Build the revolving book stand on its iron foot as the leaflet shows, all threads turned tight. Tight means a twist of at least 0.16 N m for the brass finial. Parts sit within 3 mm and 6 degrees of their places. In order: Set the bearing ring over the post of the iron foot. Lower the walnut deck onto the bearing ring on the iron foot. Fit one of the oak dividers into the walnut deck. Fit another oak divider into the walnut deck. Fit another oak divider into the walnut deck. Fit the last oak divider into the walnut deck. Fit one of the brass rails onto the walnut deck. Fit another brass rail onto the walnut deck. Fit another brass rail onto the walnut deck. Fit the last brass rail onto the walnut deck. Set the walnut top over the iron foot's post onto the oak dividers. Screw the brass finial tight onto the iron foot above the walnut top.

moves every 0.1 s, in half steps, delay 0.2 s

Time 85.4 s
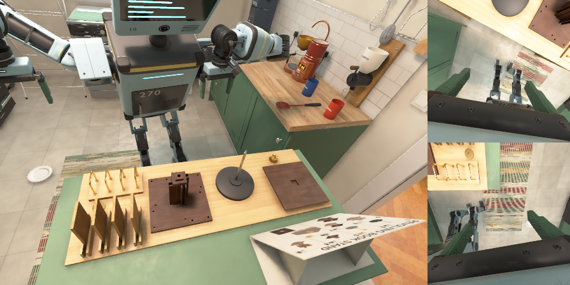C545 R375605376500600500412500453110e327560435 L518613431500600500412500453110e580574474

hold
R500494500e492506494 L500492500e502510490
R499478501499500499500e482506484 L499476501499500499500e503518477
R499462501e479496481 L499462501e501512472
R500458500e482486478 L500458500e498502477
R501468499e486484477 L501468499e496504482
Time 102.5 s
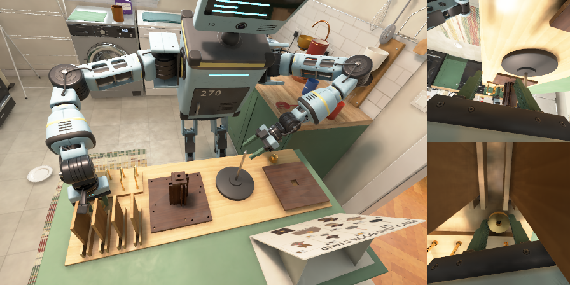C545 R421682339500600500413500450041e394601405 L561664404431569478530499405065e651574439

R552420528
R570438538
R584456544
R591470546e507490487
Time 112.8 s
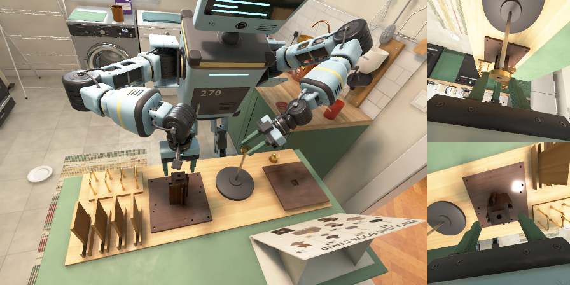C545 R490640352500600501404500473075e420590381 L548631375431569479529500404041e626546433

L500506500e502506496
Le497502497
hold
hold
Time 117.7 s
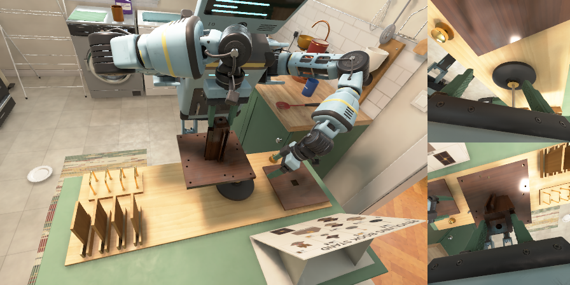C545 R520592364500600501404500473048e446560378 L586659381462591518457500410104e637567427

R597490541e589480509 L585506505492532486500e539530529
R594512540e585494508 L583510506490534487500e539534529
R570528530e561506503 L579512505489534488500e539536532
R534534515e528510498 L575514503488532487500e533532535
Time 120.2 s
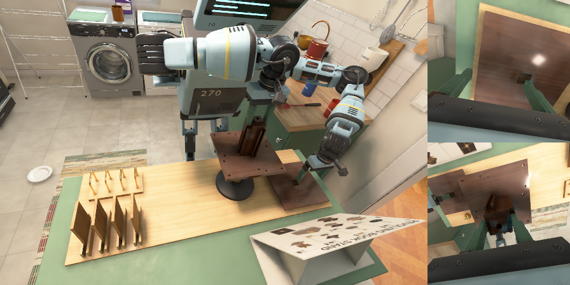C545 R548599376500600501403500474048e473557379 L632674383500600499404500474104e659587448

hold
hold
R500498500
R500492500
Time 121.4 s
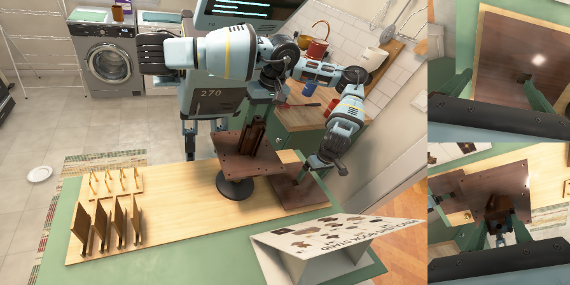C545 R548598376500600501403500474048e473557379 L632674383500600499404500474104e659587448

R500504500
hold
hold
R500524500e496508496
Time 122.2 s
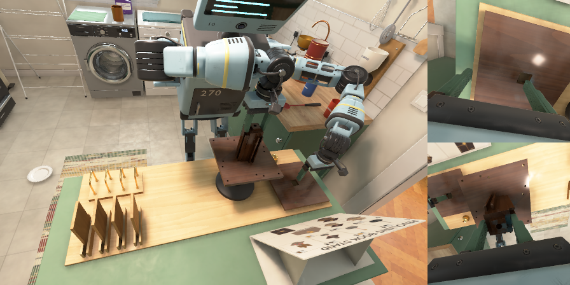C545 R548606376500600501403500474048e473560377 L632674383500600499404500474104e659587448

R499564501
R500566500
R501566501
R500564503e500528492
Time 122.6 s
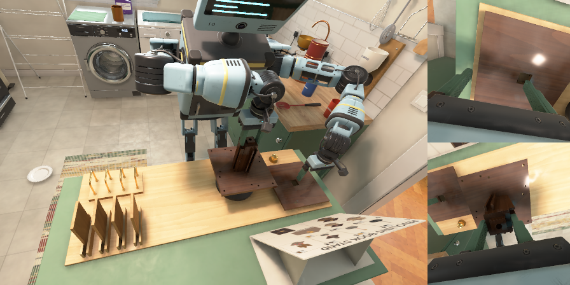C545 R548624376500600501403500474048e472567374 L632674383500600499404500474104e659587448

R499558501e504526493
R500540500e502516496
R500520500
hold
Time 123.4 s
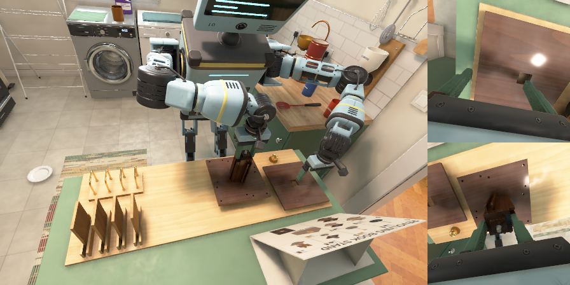C545 R548639376499600501403500474048e473575372 L632674383500600499404500474104e659587448

hold
hold
R500500500
R500494500
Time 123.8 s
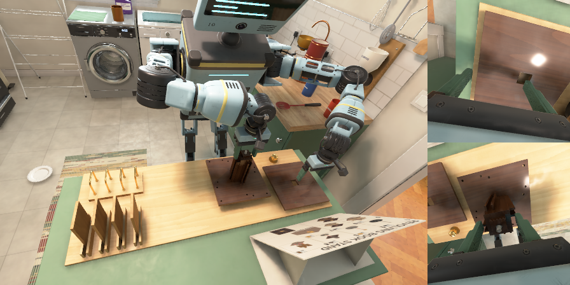C545 R548640376499600500404500473064e473575372 L632674383500600499404500474104e659587448

R500470500
R497444497
R478430485500502500500
R454434472500502500464
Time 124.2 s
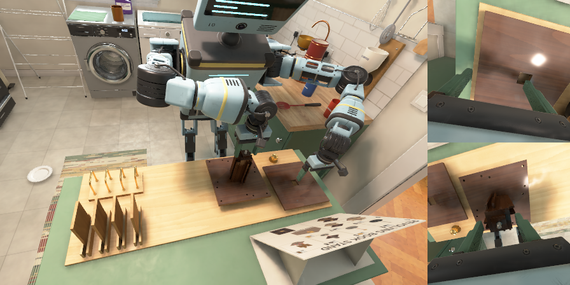C545 R548635376500600501404500473064e473574372 L632674383500600499404500474104e659587448

R428456456e432478504
R414480447
R405494441
R405502441
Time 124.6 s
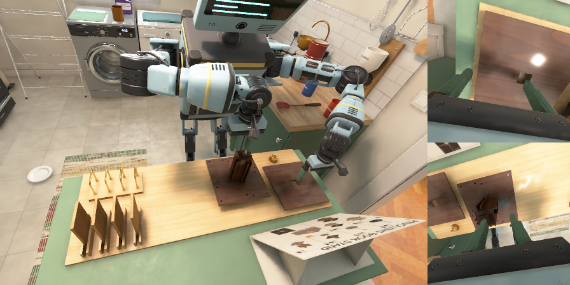C545 R537623368500600500403500474037e463569373 L632674383500600499404500474104e659587448

R407504443
R407506443e426510515
R405510441
R407510443
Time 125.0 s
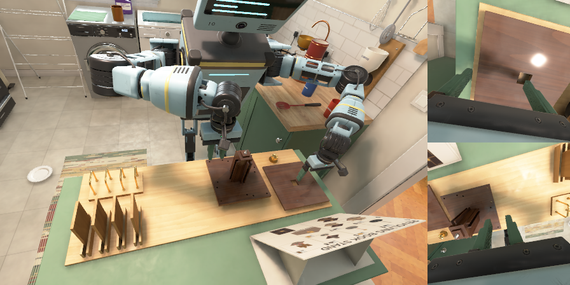C545 R519624358500600501403500474028e444572374 L632674383500600499404500474104e659587448

R407514443
R405516441
R407518443e451514519
R407520443
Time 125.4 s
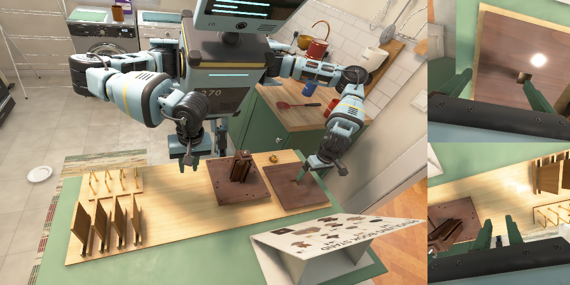C545 R495627343500600501403501474028e429576378 L632674383500600499404500474104e659587448

R411522444
R409528445
R409536445
R416542450e484514507
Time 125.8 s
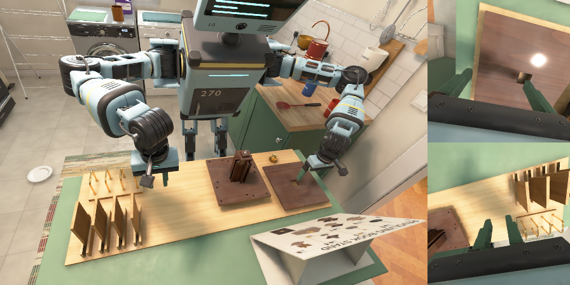C545 R475631331501600501403501474028e420580382 L632674383500600499404500474104e659587448

R444548465e491516503
R472548482e496520498
R492534494e499514499
R499508499 L500498500
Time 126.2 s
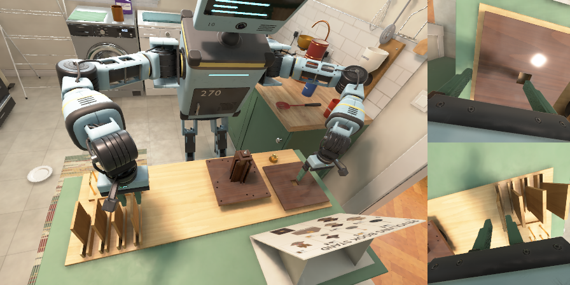C545 R460641322501600502403501474028e416584384 L632674383500600499404500474104e659587448

hold
hold
R501532499500500500492
R501562499
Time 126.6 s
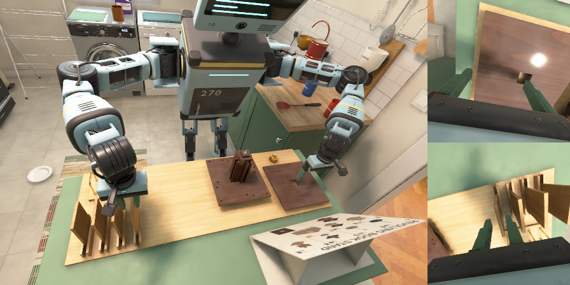C545 R460644322500600501403501474028e415586384 L632674383500600499404500474104e659587448

R500562500
R500540500
R500518500
hold
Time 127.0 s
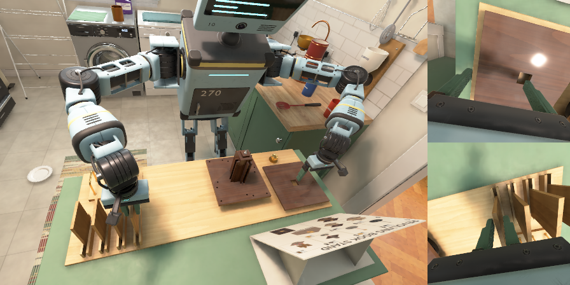C545 R460654321500600501403501474020e416590383 L632674383500600499404500474104e659587448

hold
R500500500500500500480
hold
hold
hold
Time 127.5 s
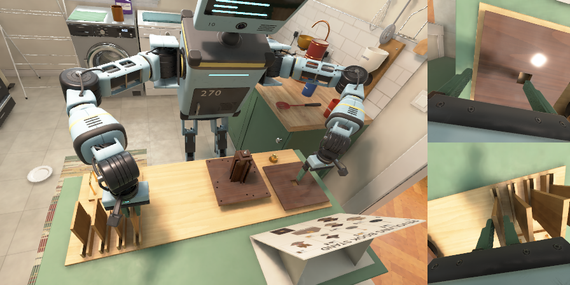C545 R460656321500600501403501474016e416591383 L632674383500600499404500474104e659587448

R500496500
R500472500
R504442502
R521422508e504464502
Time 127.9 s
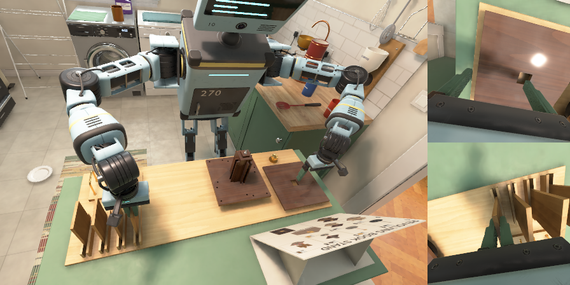C545 R460655322500600501403501474007e416591383 L632674383500600499404500474104e659587448

R542416515e516456496
R567422524
R583438529
R590452533
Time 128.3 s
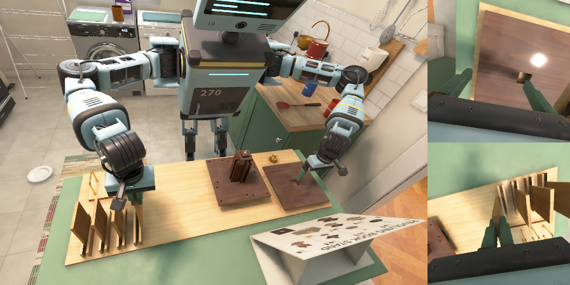C545 R466638324501600501403501474007e417585383 L632673383500600499404500473104e659587448

R593448533
R592452536e549468481
R595456536e557468482
R595458536e561470483
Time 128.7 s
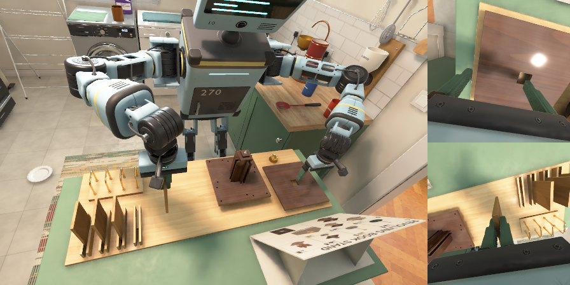C545 R486627331500600501403500474007e425579379 L632674383500600499404500474104e659587448

R597456535e564470486
R598462536e572472486
R598464536e574474490
R598464536e575474495
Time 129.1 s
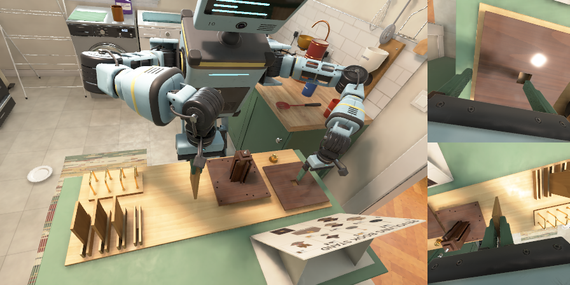C545 R507617339500600501403500474007e438572376 L632674383500600499404500474104e659587448

R600464538
R600466538
R600474538
R601476536e592482512
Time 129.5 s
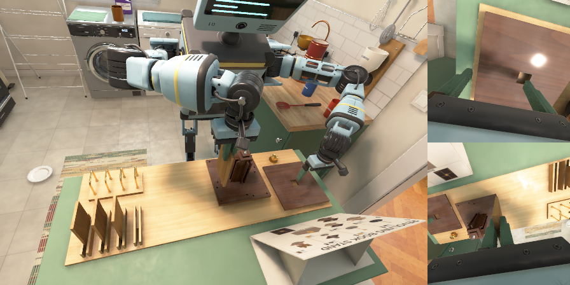C545 R528609347500600501403500474007e456566374 L632673383500600499404500474104e659587448

R600484538e593484516
R587506533e575498515
R564528524
R534538512
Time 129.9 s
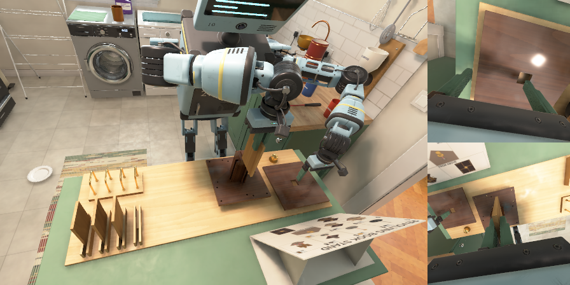C545 R550605355499600501403500474007e476563376 L632674383500600499404500474104e659587448

R511532503
R500518500
hold
hold
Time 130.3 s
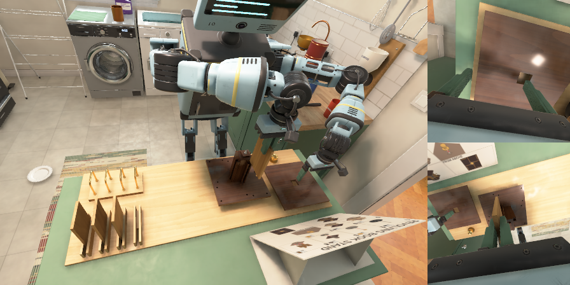C545 R557612357500600501403500474007e483566377 L632674383500600499404500474104e659587448

hold
R500504500
R499508499
R499512499
R499512501
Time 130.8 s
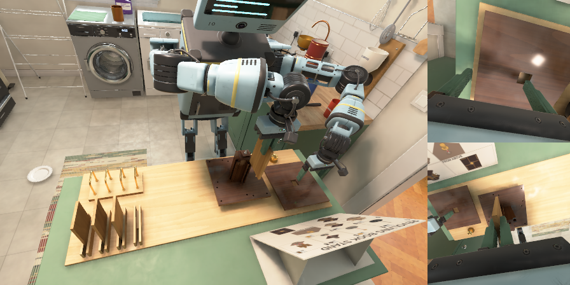C545 R557613357500600501403500474007e483566377 L632674383500600499404500474104e659587448

R499508501
R500502500
hold
hold
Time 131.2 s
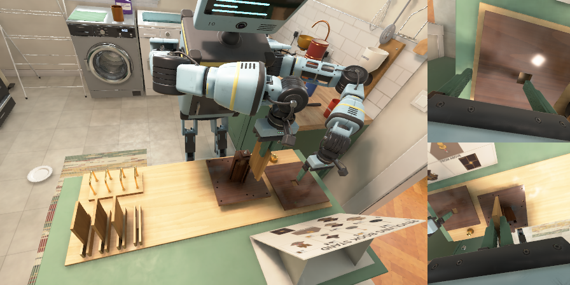C545 R556615357500600501403500474007e483568376 L632674383500600499404500474104e659587448

R500532500
R500566500
R500580500e495532489
R500576500
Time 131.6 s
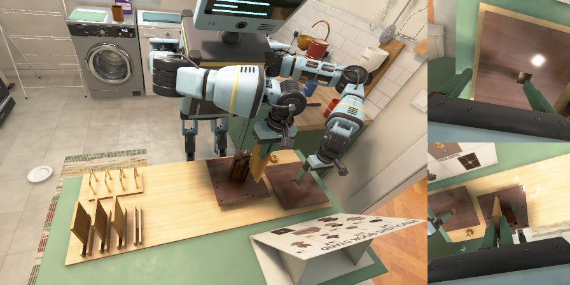C545 R556620357500600501403500474007e483569376 L632674383500600499404500474104e659587448

R499572501
R499564501
R500552503
R500540503
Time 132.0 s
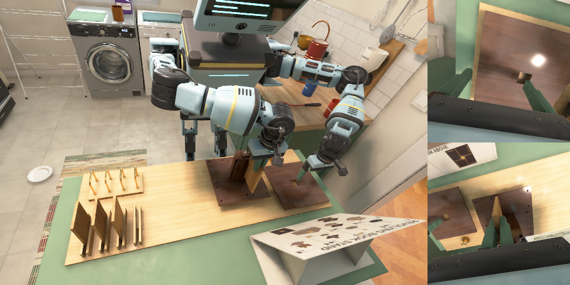C545 R556637357499600501403500474007e482577373 L632674383500600499404500474104e659587448

R500526503
R499518501
hold
R500502500
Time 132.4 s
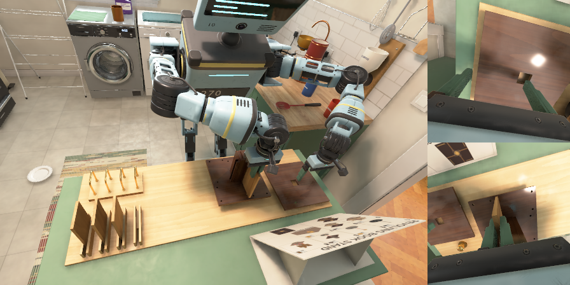C545 R556644358500600501403500474007e482582372 L632674383500600499404500474104e659587448

hold
hold
R500504500
R500508500500500500515
R500508500
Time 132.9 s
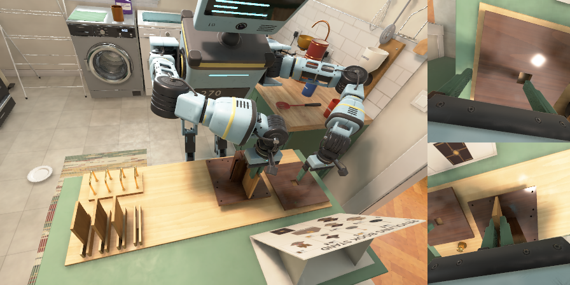C545 R556645358500600501403500474007e482582372 L632674383500600499404500474104e659587448

hold
R500500500
R500494500e500488503
R500468500
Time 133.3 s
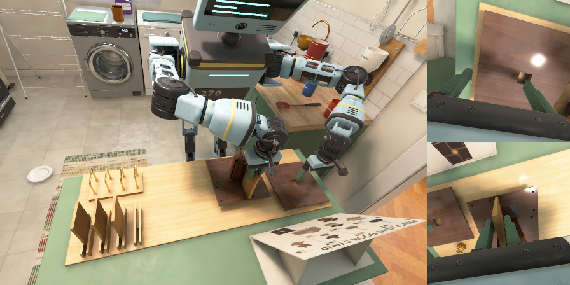C545 R556647358500600501403500474022e482583372 L632674383500600499404500474104e659587448

R496438498
R479424492
R457420483500500500506
R430440473e435466498
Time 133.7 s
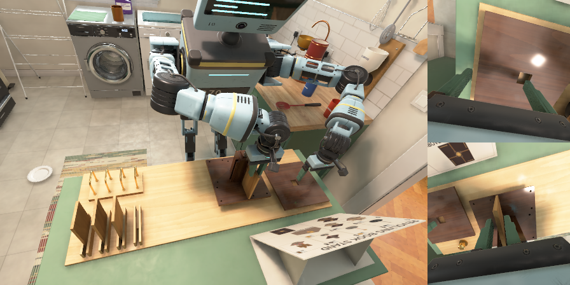C545 R556640358500600501403500474022e481579373 L632674383500600499404500474104e659587448

R409464465e417478497
R399480464e411494496
R395488462e408500499
R398492462e412500506
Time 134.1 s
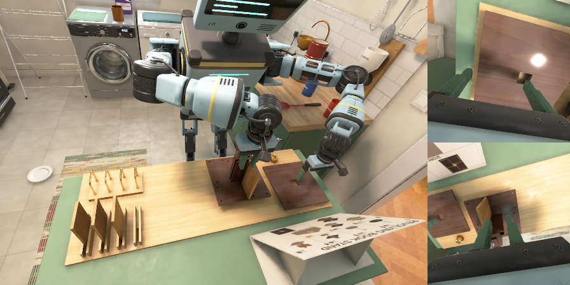C545 R542626352500600501403500474028e468572372 L632674383500600499404500474104e659587448

R396500461e415506509
R396504461e420510512
R395506462e422512517
R398506462e427512519
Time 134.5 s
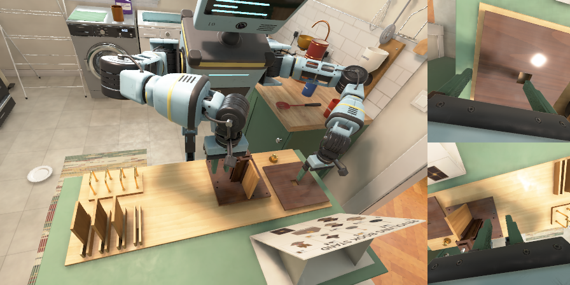C545 R519625344500600501403501474028e448572373 L632674383500600499404500474104e659587448

R396508461e432514521
R396512461e437516521
R396514464e441516523
R398514462e450516523
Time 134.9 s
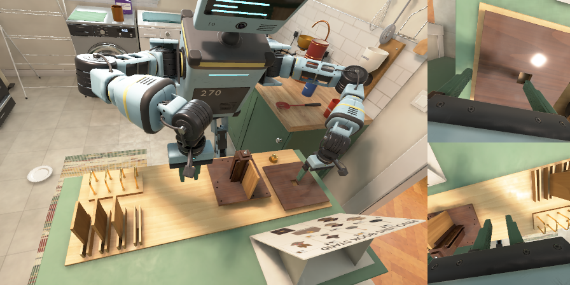C545 R496626336501600501403501474028e432575377 L632674383500600499404500474104e659587448

R398516462e453516523
R398522462e460520519
R398528462e466522516
R402532464e470518518 Le499494499
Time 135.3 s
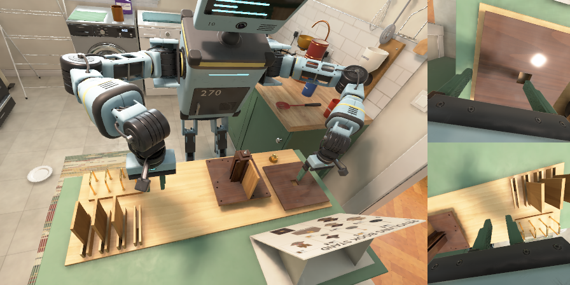C545 R474629328501600501403501474028e420579382 L632673383500600499404500474104e659587448

R407536467
R434548477
R464554488
R487532495
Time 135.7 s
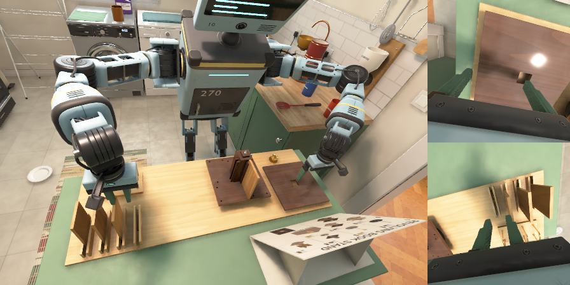C545 R452636320501600501403501474028e413583386 L632673383500600499404500474104e659586448

hold
R500500500
hold
R501506499500500500492
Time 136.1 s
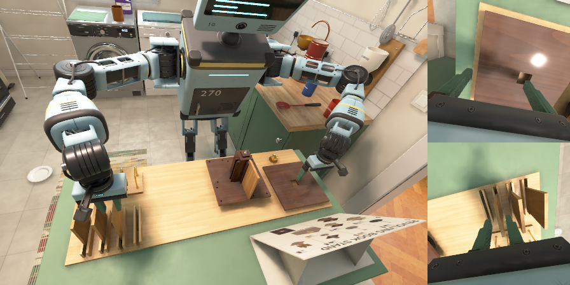C545 R448644319501600501403501474028e412587386 L632674383500600499404500474104e659587448

R501532499
R500558500
R500558500
R500540500
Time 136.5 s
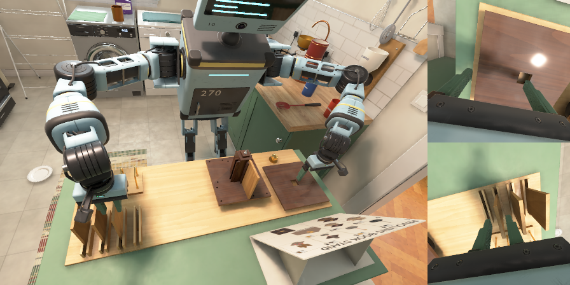C545 R448646318501600501403501474028e412588386 L632674383500600499404500474104e659587448

R500518500
hold
R500500500
R500500500500500500480
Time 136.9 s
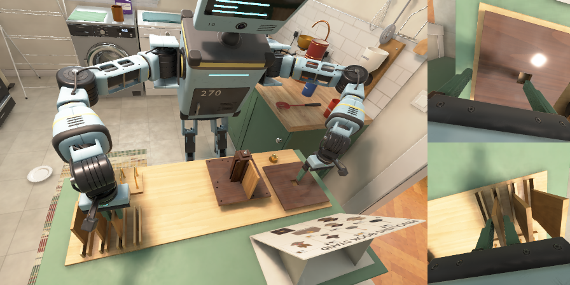C545 R448656318501600501403501474020e412592385 L632674383500600499404500474104e659587448

hold
hold
hold
R500496500
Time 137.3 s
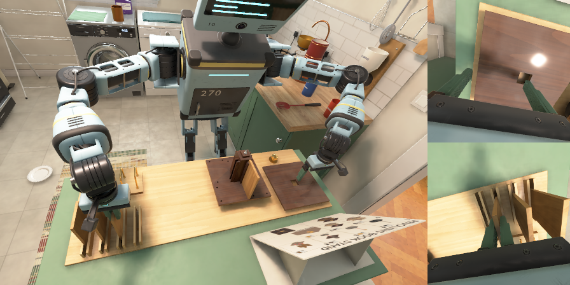C545 R448656318501600501403501474008e412592385 L632674383500600499404500474104e659587448

R500474500e501484499
R503450500e500474503
R506430503499490501500
R511420506500480500500
R528422515501472501500
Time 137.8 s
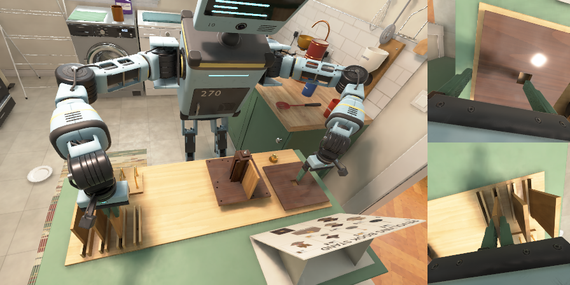C545 R448650318501600501403501474007e412589386 L632674383500600500404500474104e659587448

R546428525501466501500
R563434534500466500500
R574440540500468500500e514470495
R581446544500470500500e523468492
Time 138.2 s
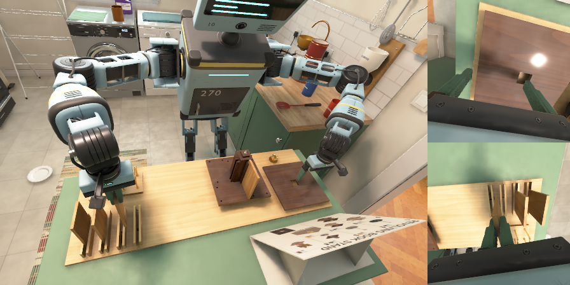C545 R454634322500600501411500455007e413583386 L632674383500600499404500474104e659587448

R584450547501472499500e526472489
R585456546501474499500e530472488
R587458547500474500500
R588462549500474500500
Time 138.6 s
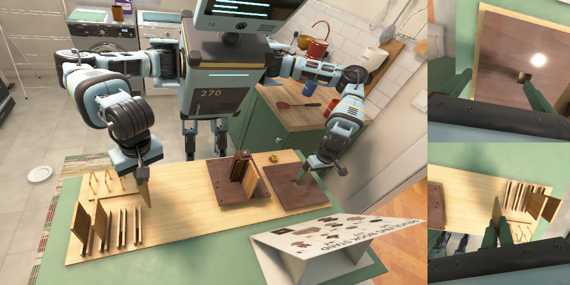C545 R470622331500600500423500436007e417577385 L632674383500600500404500474104e659587448

R588468549503476500500
R589468547501478499500
R589470550500478500500e554474484
R589470550500476500500e560468487
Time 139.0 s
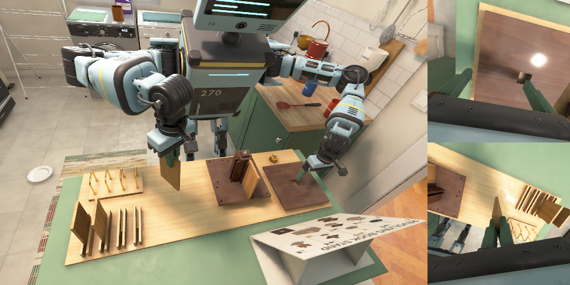C545 R489613341500600501437500422007e426572381 L632674383500600499404500474104e659587448

R591472552501476499500e561472489
R592476550501478499500e568478488
R591480549500478500500e572480489
R589482550500476500500e574480493
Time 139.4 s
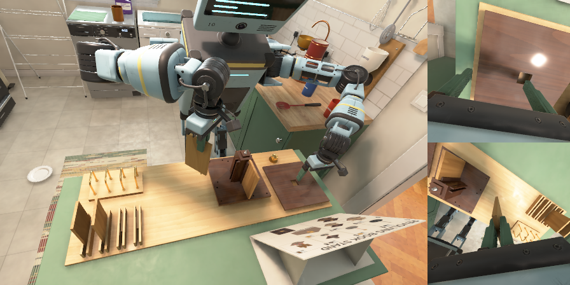C545 R509607352500600501452500412007e439566378 L632674383500600500404500474104e659587448

R591482552500476500500e578480498
R594484552501476499500e585486499
R594488552500474497500e583488503
R592492550499472499500e585490508
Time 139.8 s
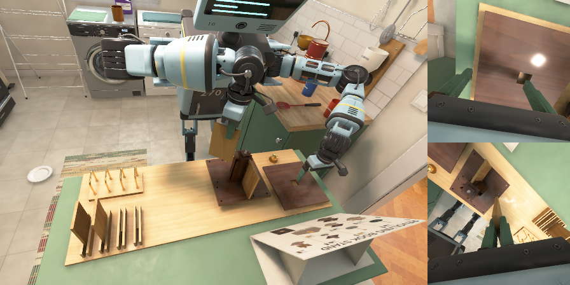C545 R529603363499600501468500405007e455561376 L632674383500600499404500474104e659587448

R589494550500470500500e587496511
R588500549500468500500e586500515
R585510549500464500500e583504518
R571516540499464499500e569510514
